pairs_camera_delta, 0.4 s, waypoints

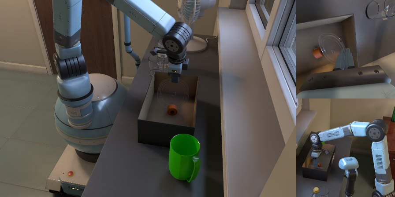R 111 -81 1044, 5 55 83, 19 -82 53, 5. Camera 693, 1 -79 -62

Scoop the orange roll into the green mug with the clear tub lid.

position x=-1 y=+3 z=-3 grip=-5
